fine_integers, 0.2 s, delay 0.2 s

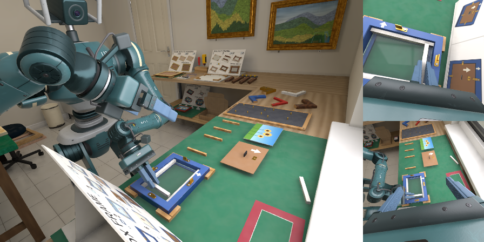R 548 -105 342, 3 74 -67, 100 2 7, 110. L 446 -61 50, 64 1 -77, 1 -100 0, 10. Base. Camera 857 -357 496, -60 68 -42, 77 63 -9
54798,-10497,34235,-16943,-17905,-8333,11000,44577,-6061,5045,-29513,-189,-10706,964,0,0,0

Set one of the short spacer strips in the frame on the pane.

54805,-10501,34234,-16941,-17904,-8334,11000,44955,-6045,4785,-29459,-175,-10829,0,-7,26,-2
